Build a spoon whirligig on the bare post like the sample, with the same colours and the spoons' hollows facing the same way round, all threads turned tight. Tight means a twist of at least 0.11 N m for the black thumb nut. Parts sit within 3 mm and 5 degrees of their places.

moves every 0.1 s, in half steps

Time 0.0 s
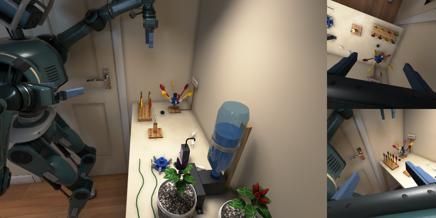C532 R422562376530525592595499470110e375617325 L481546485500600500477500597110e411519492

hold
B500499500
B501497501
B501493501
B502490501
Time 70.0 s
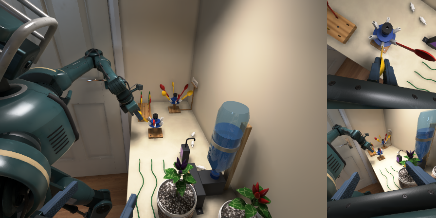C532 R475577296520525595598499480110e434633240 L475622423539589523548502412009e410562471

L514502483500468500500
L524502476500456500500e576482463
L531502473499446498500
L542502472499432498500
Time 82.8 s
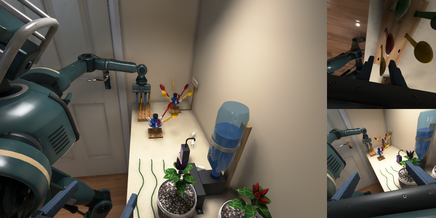C532 R475577296520525595598499480110e434633240 L468635479497598481599505513036e396570475

hold
hold
hold
hold
L500500500500500500472
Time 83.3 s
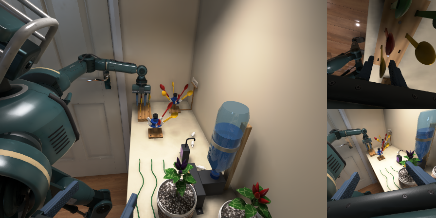C532 R475577296520525595598499480110e434633240 L468636479497598481599505513036e396571475

hold
hold
hold
hold
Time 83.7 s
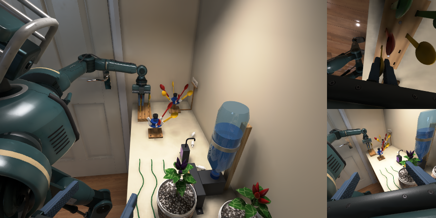C532 R475577296520525595598499480110e434633240 L468636479497598481599506513010e396571475

hold
L502496499
L502474499499500498497
L503448497501500497500
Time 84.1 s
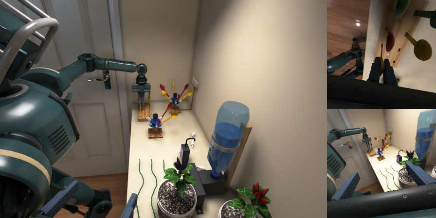C532 R475577296520525595598499480110e434633240 L468632479497598480599505513009e396570475

L503436482507508496500
L502438461513518494500
L502448434520530491500
L503456415526538490500e489482499
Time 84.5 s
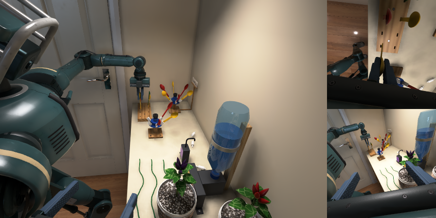C532 R475577296520525595598499480110e434633240 L469619468501600493600499496009e393567475

L503462405527542487500e499480498
L505468402527544487500e510480497
L506476400529544487500e522480495
L505482398529544487500e535474491
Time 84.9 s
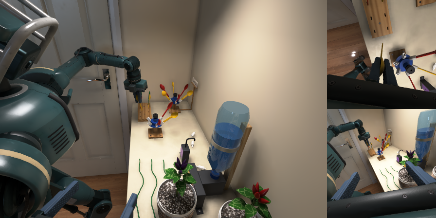C532 R475577296520525595598499480110e434633240 L470613446512598514593494463009e395562475

L505490398527544487500
L505500398527544487500
L507506395529544487500
L508510401527540487500
